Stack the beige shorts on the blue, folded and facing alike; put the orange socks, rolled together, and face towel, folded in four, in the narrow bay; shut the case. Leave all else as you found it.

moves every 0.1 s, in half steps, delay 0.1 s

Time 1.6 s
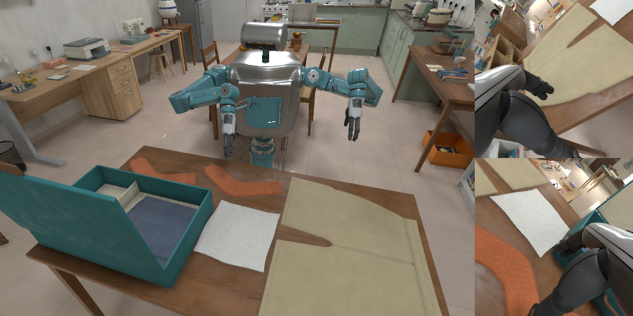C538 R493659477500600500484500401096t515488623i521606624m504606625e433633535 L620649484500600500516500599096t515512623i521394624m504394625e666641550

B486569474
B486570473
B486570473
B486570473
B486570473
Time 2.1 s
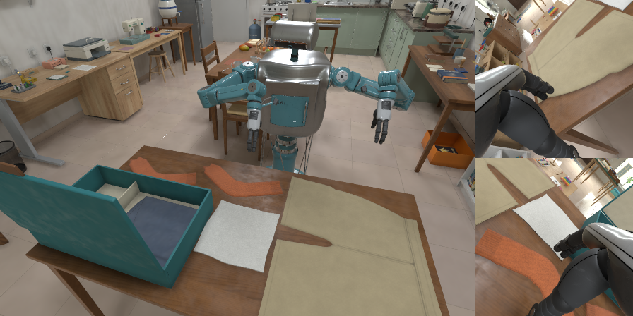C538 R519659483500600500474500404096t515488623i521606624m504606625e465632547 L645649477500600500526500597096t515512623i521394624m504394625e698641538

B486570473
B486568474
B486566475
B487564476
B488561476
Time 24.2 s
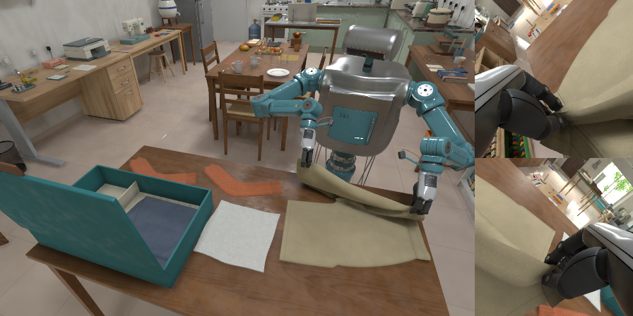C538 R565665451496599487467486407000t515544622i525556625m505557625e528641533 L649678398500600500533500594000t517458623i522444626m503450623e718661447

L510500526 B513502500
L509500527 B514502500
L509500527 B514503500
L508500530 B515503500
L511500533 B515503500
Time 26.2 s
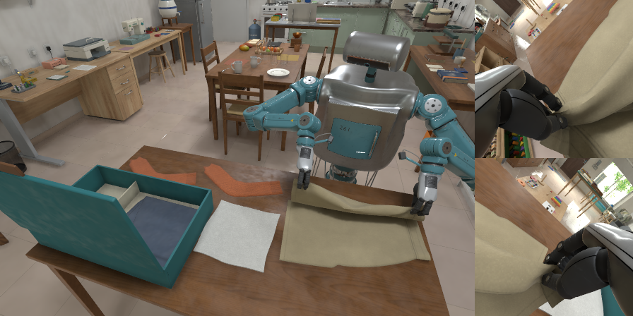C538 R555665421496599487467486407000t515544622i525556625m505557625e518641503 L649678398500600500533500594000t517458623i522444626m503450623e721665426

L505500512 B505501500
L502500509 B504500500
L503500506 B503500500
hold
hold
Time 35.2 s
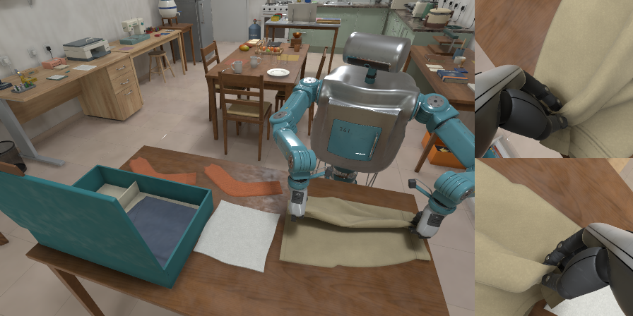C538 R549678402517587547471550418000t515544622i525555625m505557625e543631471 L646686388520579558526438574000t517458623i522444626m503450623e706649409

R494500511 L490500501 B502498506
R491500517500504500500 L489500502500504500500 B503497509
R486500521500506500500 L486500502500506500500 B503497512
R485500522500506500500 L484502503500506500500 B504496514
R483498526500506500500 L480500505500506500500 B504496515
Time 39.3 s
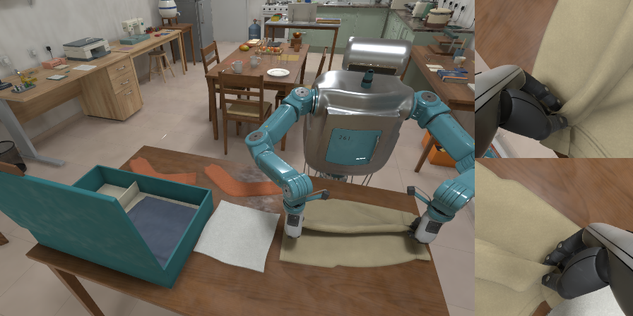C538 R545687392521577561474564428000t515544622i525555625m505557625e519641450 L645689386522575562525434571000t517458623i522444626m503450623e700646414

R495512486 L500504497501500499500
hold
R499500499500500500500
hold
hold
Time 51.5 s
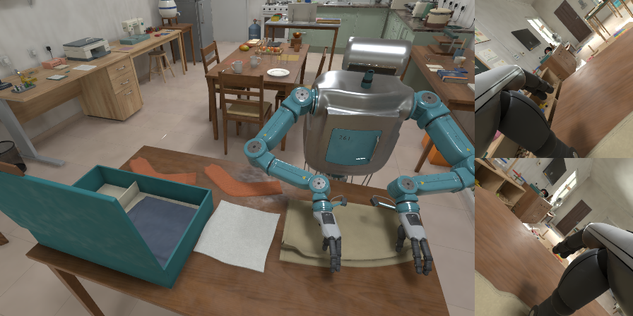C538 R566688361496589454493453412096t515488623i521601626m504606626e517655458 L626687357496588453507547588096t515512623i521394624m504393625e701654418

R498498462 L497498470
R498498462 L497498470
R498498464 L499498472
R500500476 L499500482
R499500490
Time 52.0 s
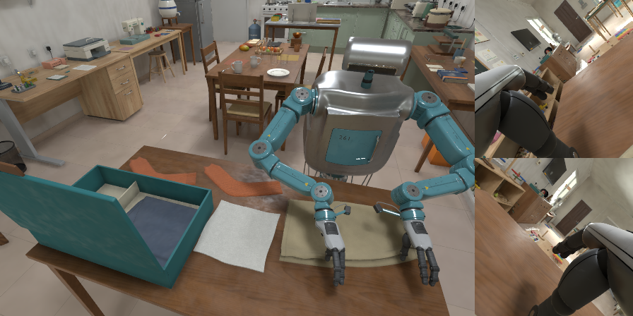C538 R565687351497589454493453412096t515488623i521601626m504606626e522654452 L625687350496588453507547588096t515512623i521394624m504393625e699652417

hold
hold
hold
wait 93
R497478500508492500500t500502501i500502500m500498500 L495476507508492500500t500498501i500503501m500503500
R493456498514484501500t500505502i500500499 L489456515517486501500t500495501i500505501
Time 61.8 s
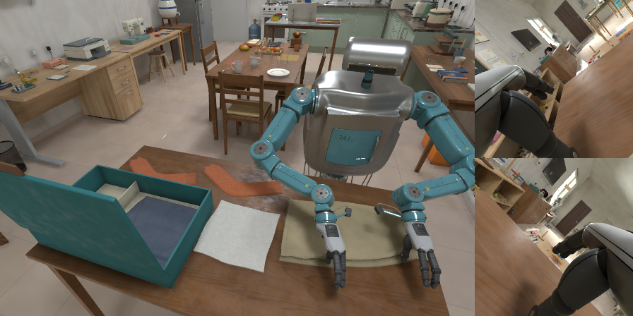C538 R565687350497588453493453412096t515488623i521601626m504606626e523654452 L625687349496588453507547588096t515512623i521394624m504393625e699652417

R490450498517478501500t500507502i500501500m500500499 L482452522518482499500t500493502i500505502m500501500e465468483
R490464501520478501500t500512502i500497501m500499500 L483464523518482499500t500489503i500507502m500501501
R490478501518478502500t500502500i500498500m500496500e486452494 L482478527517482501500t500497500i500502500m500505500
R491488502514476504500t500503501i500495501m500497501e487460498 L480490532514482504500t500495501i500505501m500504500
R491496505511474503500t500512501i500489501m500494500 L478496536511480503500t500504499i500499499m500501500
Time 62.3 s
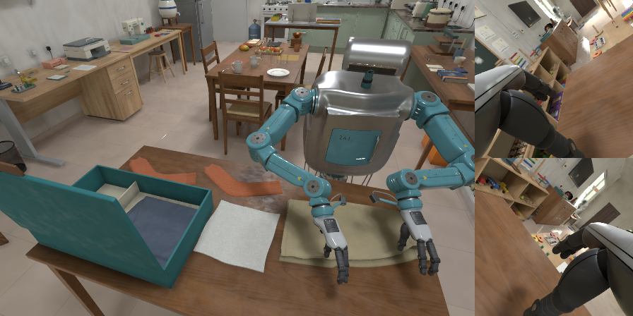C538 R564678351502594467510467406089t515498625i521600626m504603625e519641450 L622678355501594467493533594088t515503626i521402626m504397626e690647414

R491496508510474505500t500501500i500498500m500496500 L478496539511480503500t500500499i500502499m500504500
R491496511511474506500m500496500 L475496541511480503500t500496500i500501500m500503500
R492498512511476506500t500498499i500501499 L475498544511480503500t500485501i499507501m500506500
R494498514513476505500t500513501i500491501m500495500 L472498547511480503500t500499500i500502500m500503500
R494498517513474505500t500500499i500498500 L472498550514480504500t500499500i500502500e454498506
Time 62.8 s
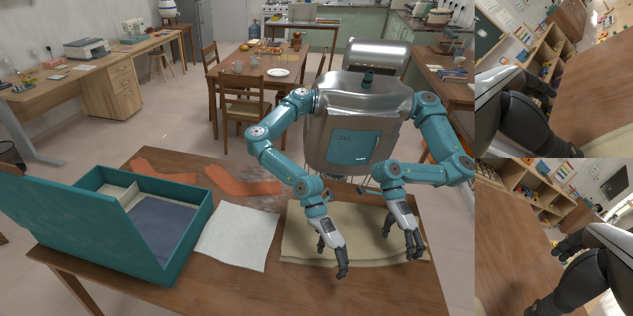C538 R561677353504597477533477408082t515499625i521595626m504597626e517635450 L616677366503597477475523594079t515498625i521405626m504403625e679648414

R495496518511474506500t500498500m500499500 L470498554513482505500t500490500i500508500m500505500e456490505
R495498521510474505500t500504500i500497500m500498500 L467498556511482503500t500501499i500501499m500504500e459468497
R495500524510474505500t500499499i500499499m500498500 L466500561511482503500t500505499i500497499m500501500e461436490
R493500525513474505500t500504500i500498500m500497500 L466498563511480503500t500499500i500502500m500504500e459422491
R494498527513474505500t500494499i500502499 L464496568513480505500t500501499i500501500m500502500e455426498
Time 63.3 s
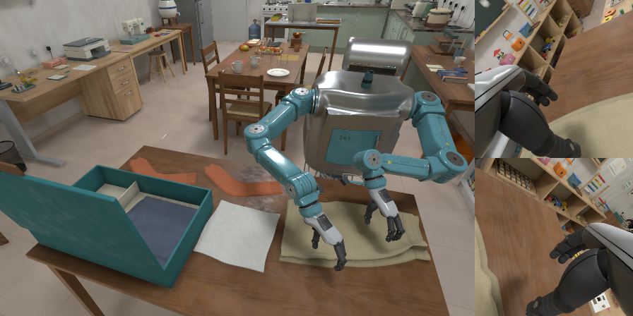C538 R560677359504599488554488417070t515506626i521589626m504593625e516633450 L608677381502599488459512590072t515496625i521409625m504408625e668642414

R496500528511474506500t500500499i500498500m500496500 L464498570514480504500t500498500i500503500m500501500e452440506
R493500528511476506500t500505500i500496500m500498500 L461500573514480504500t500488500i500509500m500505500e447450513
R493500528511478506500t500499500i500499500 L462500572511482503500t500499500i500500499m500501500e448462517
R496500520508484503500t500502500i500499500m500498500 L477500546507488502500t500491500i500505500m500505500e468478513
Rt500512499i500492499m500494499 L491498517t500506499i500496500m500499500
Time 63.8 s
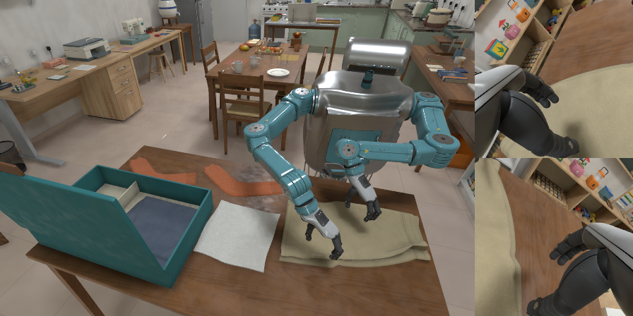C538 R558677367500600499572499430067t515506625i521587626m504589626e517632450 L598677400500600498443502582059t515489625i521416626m504413625e656627416

Rt500499500i500501500m500499500
Rt500497500i500503500
L500500500
Ri500501500
B498496504
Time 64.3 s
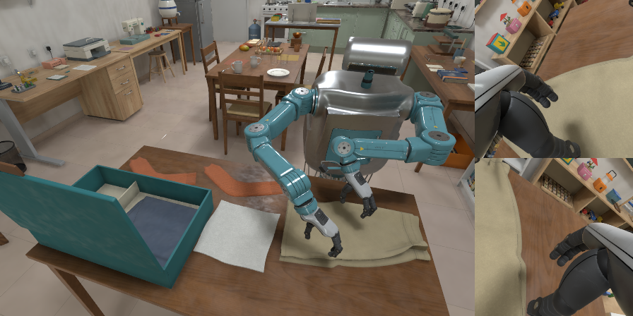C538 R558677368500600500574500433067t515506625i521588626m504588626e517632449 L597676402500600500442500581067t515494624i521412626m504412625e654626417

B495488515
B490477528
B486465541
B483456551
B481449559
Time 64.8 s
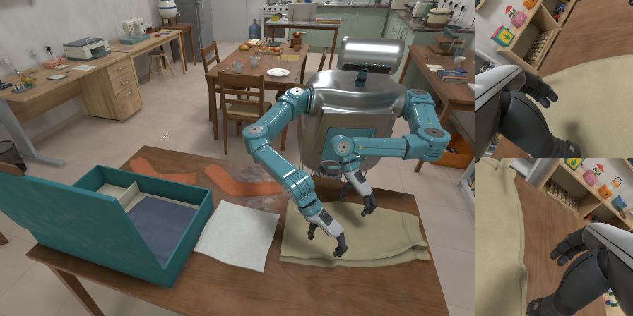C538 R562677367500600500579500439067t515506625i521588626m504588626e514632446 L598677405500600500435500576067t515495624i521412626m504412625e654626424

B479444565
R500500500 B478441569
B478441570
B479443568
B480447563
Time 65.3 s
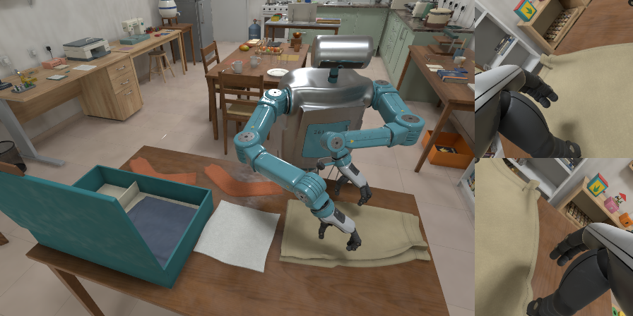C538 R572677370500600500592500460067t515506625i521588626m504588626e506632434 L597676415500600500419500558067t515495624i521412626m504412625e647626447

B482453556
B485461547
B488470535
B492481522
B497492510
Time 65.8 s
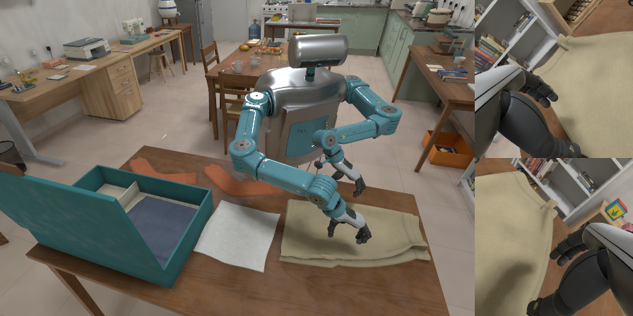C538 R580677373500600500598500479067t515506625i521588626m504588626e503632423 L596677422500600500409500541067t515495624i521412626m504412625e638626464

hold
hold
hold
hold
hold
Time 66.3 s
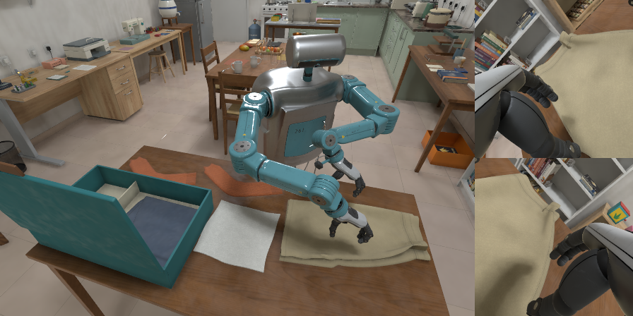C538 R581677374500600500598500481067t515506625i521588626m504588626e503632422 L596677423500600500408500539067t515495624i521412626m504412625e637626465

hold
R503516500m500501500 L501518499i500499500e500498500
R504534499t500499500i500501500 L503534500t500501500m500499500e500498500
R506544500 L504542499e500506500
R506544500t500499500m500501500 L504542499i500499500e500516500
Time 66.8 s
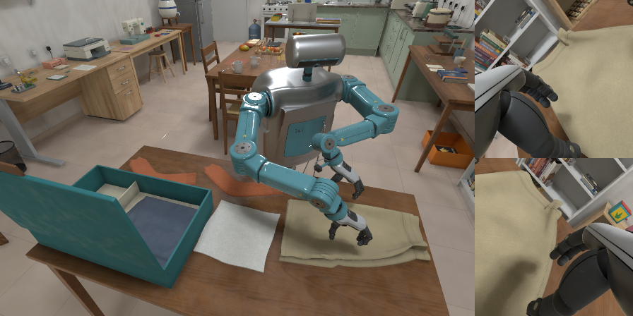C538 R581681373500600500598500481068t515506625i521588626m504588625e503634422 L596681423500600500408500539068t515495624i521412626m504411625e637625465

R506542500500498500500 L503542497500498500500e499522501
R506542500t500499500i500501500m500501500 L504542499t500501500m500499500
R507542499 L504542499e500534503
R506540500 L504540499e501540504
R503524500 L501526499e501528504
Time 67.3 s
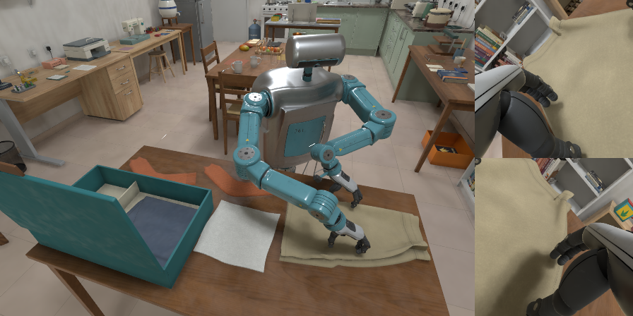C538 R583692373500600501598500482070t515505625i521589626m504589625e506639423 L597692422500600500408500538070t515496624i521411626m504410625e636631466

hold
R500500500
hold
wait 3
R500504500 L500504500
R500508500 L500508500
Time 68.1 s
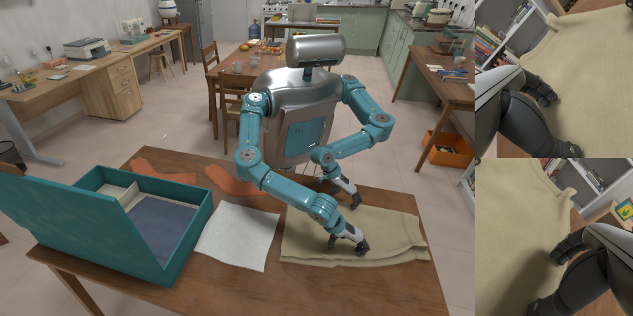C538 R583694373500600500598500482070t515505625i521589626m504589625e506640423 L597694422500600500408500538070t515496624i521411626m504410625e636635466

R500510500 L500510500
R500508500 L500510500
R500508500 L500510500
R500510500 L500510500501500501500
R500510500 L500508500
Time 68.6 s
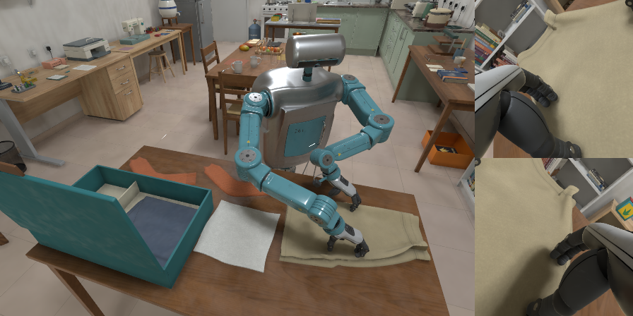C538 R583696373500600500598500482070t515505625i521589626m504589625e507641423 L597697422500600500408500538070t515496624i521411626m504410625e636636466

R500510500t500499500 L501508501e503516503
R500510500499498499500t500503500i500498500m500498500 L501510501e501522504
R500510500t501508500i500495500m500497500 L500512500e501520504
R500500500501500501500i500495500m500497500 L500500500e500496500
Rt500508500i500495500m500497500
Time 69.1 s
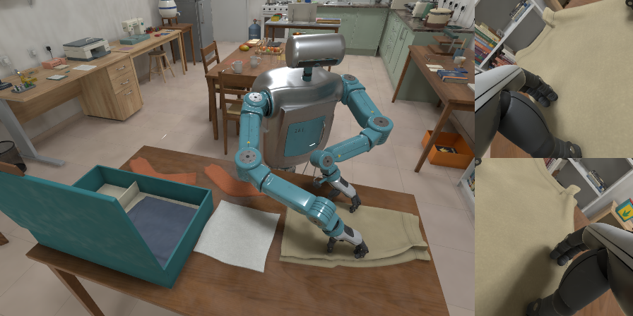C538 R583698373501600499598499482068t515506625i521588626m504588625e507642423 L597698422500600500408500538070t515496624i521411626m504410625e636639467

Rt500507500i500495500m500496500
Rt500506500i500495500m500495500 Li500499500
Rt500506500i500495500m500495500
Rt500506499i500495499m500495499
Rt500504499m500495499
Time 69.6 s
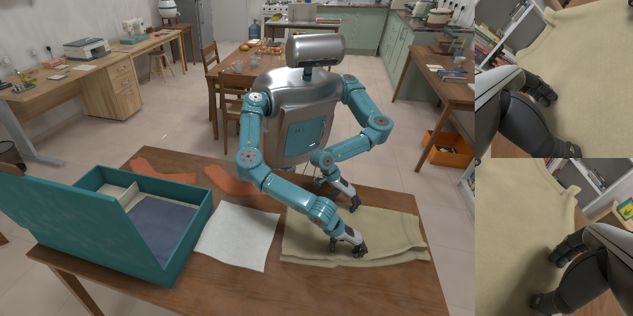C538 R583698373500600500598500482053t515514625i521581626m504583625e507642423 L597698422500600500408500538070t515496624i521411626m504410625e636638467

Ri500497500m500496500 L501502499
R499504499m500496501 L501504499
R500506500 L500506500i500499499
R500508500t500500501
R500508500499500501500i500499500
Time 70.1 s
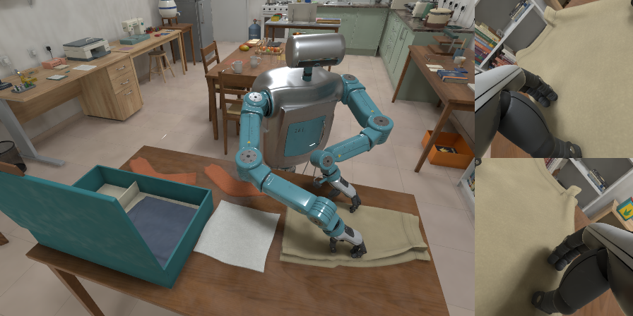C538 R583698373500600500598500482045t515517624i521577625m504578625e507642423 L597698422500600500408500538070t515496624i521411625m504410625e636638467

R499508499m500498500 L500506500
R499510499500500500500 Lt500498500i500503500m500501500
Rt500497500i500503500m500503500 Lt500492500i500507501m500503500
Rt500492499i500508500m500508500 L500508500t500486500i500510501m500505500
R497508500t500491499i500510500m500510500 Lt500485500i500510500m500505500
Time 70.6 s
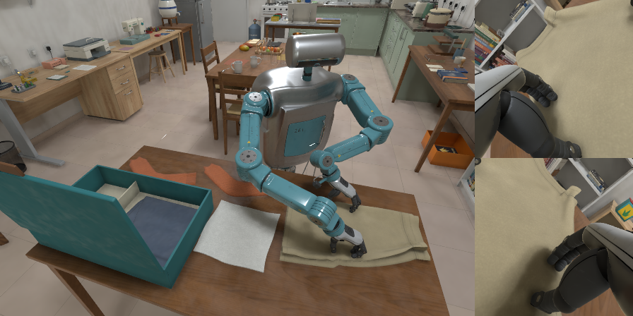C538 R583698373501600499598499482046t516516625i521577625m504577625e507642423 L597698422500600500408500538068t515495624i521412625m504411625e636638467

Rt499490500i500509500m500509500 Lt500491500m500505500
Rt500492500i500507500m500507500 L500506500t500496500
Rt500493500i500505500 Lm500504501
Ri500504500m500504500 Lt500499499
Rt500501500i500501500m500501500 Lt500499499m500502500
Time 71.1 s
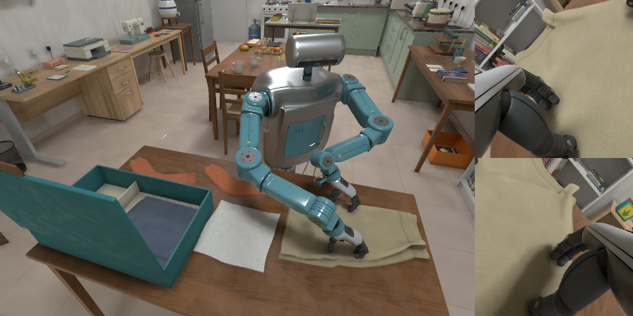C538 R583698373501600499598499482064t515508624i521587625m504587625e507642423 L598698422500600500408500538052t515485625i521419625m504417625e636638467

R499508499t500508500i500496500m500498500 Lt500501500i500500501m500501500
Rt501516499i500491500m500495500 Lt500504500i500497500m500499500
Rt501523497i500486499m500492499 Lt500505500i500496500m500498500
Rt501518498m500493500 Lt500505500i500496500
Rt500509499m500494500 Lt500505500i500496500
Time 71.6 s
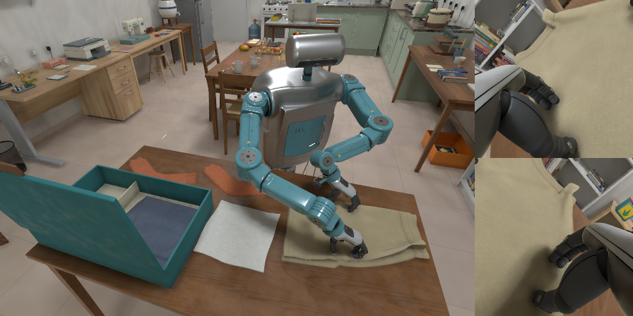C538 R583698373501600499598499482042t516523623i521579625m504582624e507642423 L598698422500600500408500538056t515488624i521418625m504417625e636638467

Rt500501501m500495501 L500508500m500498501
Rt500498500i500497500 Lt501503501
R497508500t500498500 Lt501498500i500501500m500499500
R497510500t499494501i500501501m500501500 Lt501491500i500505500m500502500
Rt499489501i500505500m500503500 Lt501484499i500509500m500504500
Rt499487501i500507500m500504500 L500506500t501479498i500513499m500506500
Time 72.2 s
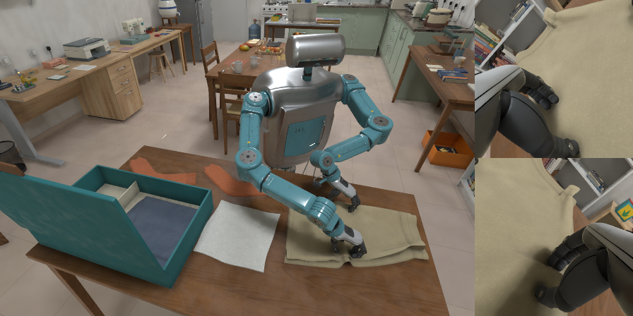C538 R583698373501600499598499482036t516525623i521575625m504577625e507643423 L597698422500600500408500538057t515490624i521418625m504416625e636639467

Rt500488501i500507500m500504500 Lt501484498m500506500
Rt500489501i500506501m500504501 Lt500493499m500505500
Rt500491501 L499508501t499500500m500504500
Rt500492500 Lt499502501i500503500
Rt500501500i501500500
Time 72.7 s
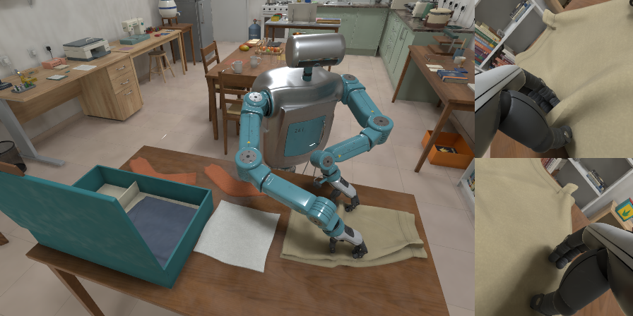C538 R583698373501600499598499482055t515512625i521582626m504582625e507642423 L598698422500600500408500538032t516473623i521427625m504424624e636639467

R500510500t501511499i500495499m500497499 Lt499505501i500499501m500500501
Rt501522497i500488498m500494499 Lt499510501i500495501m500497501
Rt502530494i499483497m500491498 Lt499511501i500494501m500497501
Rt502522495m500492499 Lt500510500i500494500m500497500
Rt501508499i500493500m500494500 Lt500508500i500494500m500497500
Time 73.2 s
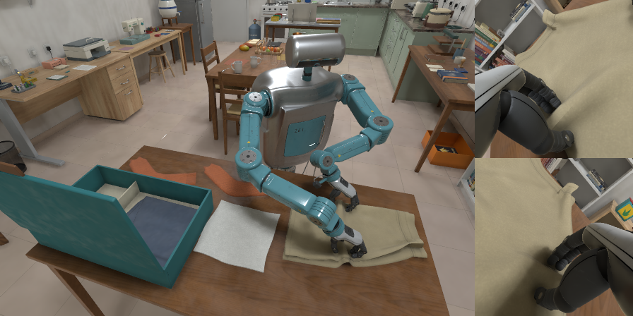C538 R583698373501600499598499482031t516528622i521572624m504576624e507643423 L597698422500600500408500538041t515480624i521426625m504423625e636639467

Rt499497502i500498501m500496501 Lt500506500i500494500
Rt499494503i501500501 Li500494500m499498501
R496508498t499495502 Lt501500500i500498500
Rt499492502i500504501m500500501 Lt501491500i500505500m500501500
R497510500t499487502i500507501m500503501 Lt501481498i500511499m500505500
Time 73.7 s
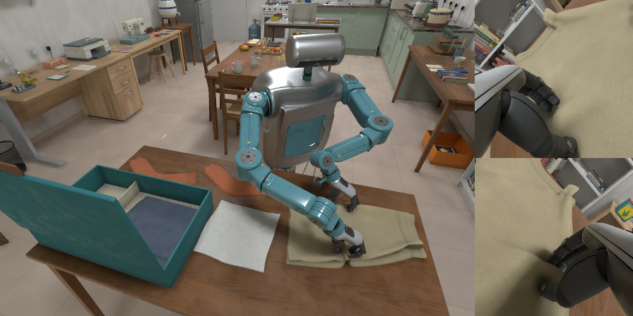C538 R583698373501600499598499482021t516533623i521567624m504571624e507643423 L597698422500600500408500538050t515487624i521421625m504421625e636639467

R497510500t499486502i500508501m500505501 Lt502473494i500517497m500508498
Rt500487501i500508501 Li499515497m500508499
Rt500488500i500507500m500504500 Lt501491498i500509499
R497510500t500489500m500503500 Lt499502502i500503500m500502501
Ri501505500 Lt499506503i500501501
